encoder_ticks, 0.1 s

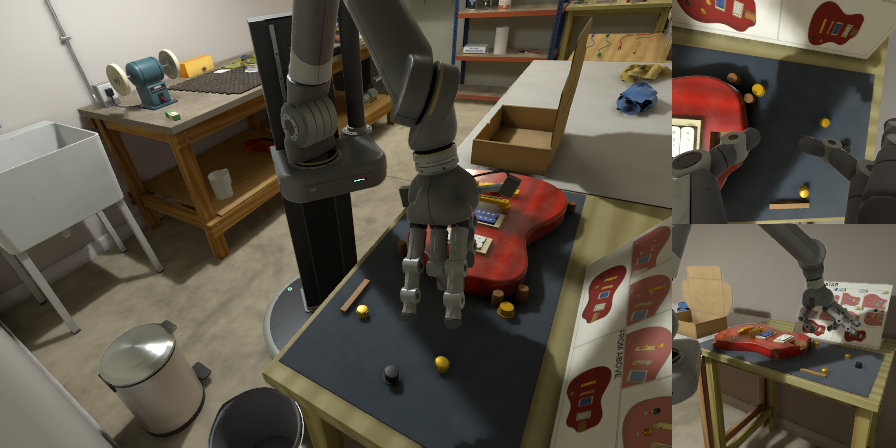R joints -28 16 -19 110 3 44 33, 612 125 964, 28 11 -95, 70 -71 12, 49, tips 0 -43 170, 30 125 157, 0 29 160, -30 124 157. Torso joints 674. Base. Camera 995 -121 1386, -81 13 -58, 24 96 -11
1733,2228,1833,3301,2076,2553,2427,49,0,-43,170,30,125,157,0,29,160,-30,124,157,674,0,0,2048

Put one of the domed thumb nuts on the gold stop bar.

1782,2272,1832,3249,2093,2557,2369,36,0,-31,158,30,124,157,0,26,160,-30,124,157,674,0,0,2048
